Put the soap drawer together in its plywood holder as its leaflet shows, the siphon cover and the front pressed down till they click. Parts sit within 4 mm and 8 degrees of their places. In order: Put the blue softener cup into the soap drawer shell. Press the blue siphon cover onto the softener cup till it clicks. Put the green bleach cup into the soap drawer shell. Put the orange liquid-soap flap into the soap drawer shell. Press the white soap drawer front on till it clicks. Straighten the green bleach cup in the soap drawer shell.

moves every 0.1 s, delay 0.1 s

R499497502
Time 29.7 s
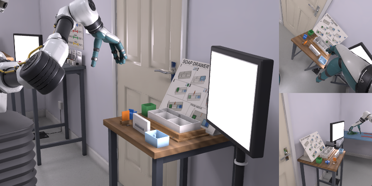C514 R472558583500600500575500567096t515488623i521606624m504606625r487607622l472604602e433552501

R499495502e500499500
R499490502e495489497
R498483501e490475495
R498477502e487465494
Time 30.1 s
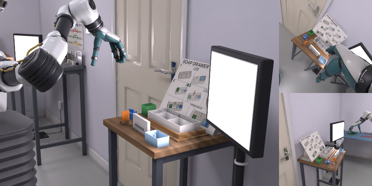C514 R472557583500600500574500567096t515488623i521606624m504606625r487607622l472604602e432550501

R498472503e482453494
R499468503500500499500e475441495
R499468503e477443498
R500471503e487458499
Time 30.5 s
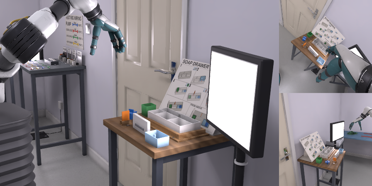C514 R472546583500600500575500567096t515488623i521606624m504606625r487607622l472604602e423529498

R500475503e497473499
R501476503e499475499
R501476503e499475499
R500476503e499474500
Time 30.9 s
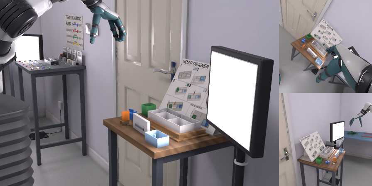C514 R472536583500600500574499567096t515488623i521606624m504606625r487607622l472604602e418512498

R499476503e499475500
R499476503e500477500
R500477502e502480499
R501478502e503482499
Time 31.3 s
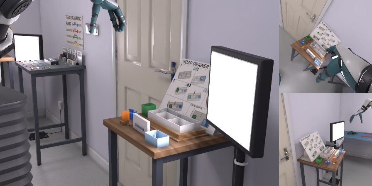C514 R472527583501600500575499567096t515488623i521606624m504606625r487607622l472604602e416499498

R500479503e502481500
R500479503e502481500
R500479503e504483499
R500480503500500501500e506487498
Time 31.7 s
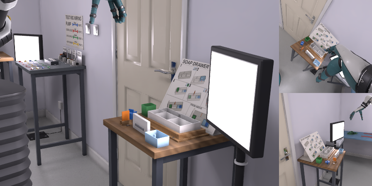C514 R472519583500600500575500567096t515488623i521606624m504606625r487607622l472604602e415489498

R500483503e513496496
R500489503e513502496
hold
hold
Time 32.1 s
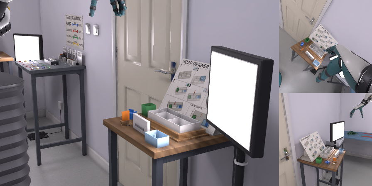C514 R472514584500600500575500567096t515488623i521606624m504606625r487607622l472604602e417484498

hold
hold
hold
hold
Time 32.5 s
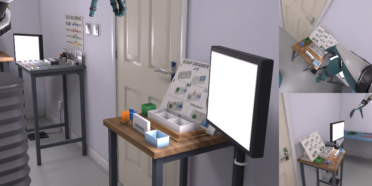C514 R472514584500600500575500567096t515488623i521606624m504606625r487607622l472604602e417485498

hold
Ri501500500r500487501l500497502
Ri502500500m501500500r500460494l502476507
Ri502500500m502500500r502439468l506444494
Rm502500500r503450451l507440465
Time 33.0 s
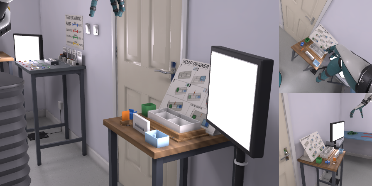C514 R472514584500600500575500567096t515488623i522605624m505606625r487577620l473588608e417485498

Rr502476457l504463454
Rr501495479l501492467
Rl500501486
Rr500500495l501501495
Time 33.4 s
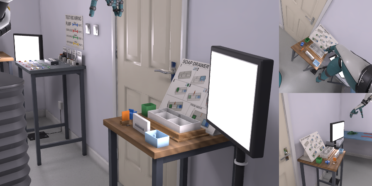C514 R472514584500600500575500567096t515488623i523606624m506606625r490539571l478539564e417484498

Rr500501495 B504499499
B513498498
B525496496
B535494495
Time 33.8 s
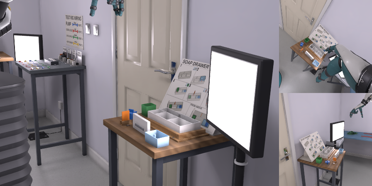C514 R474513584500600501575499566096t515488623i523606624m506606625r490540566l479539560e419484499

B540492494
B543492494
B539493494
R495495500500500499500 B532494495
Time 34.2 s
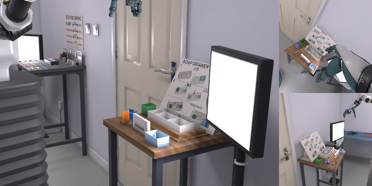C514 R491514592499600500576501565096t515488623i523606624m506606625r490540566l479539560e431484506

B521496496
B510498498
hold
hold
